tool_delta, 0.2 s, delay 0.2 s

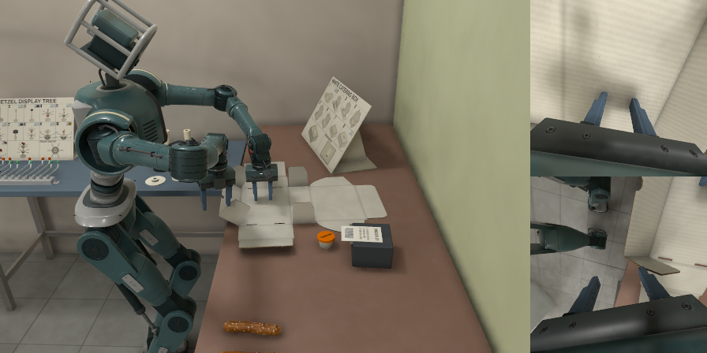R -187 768 1288, -9 100 0, 92 8 39, 68. L -44 857 1474, 0 100 0, -100 0 -1, 40. Base. Camera 872, -2 47 88, 100 4 0

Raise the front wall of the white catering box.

R474561509491496500502 L500501512500500500499 B500500500
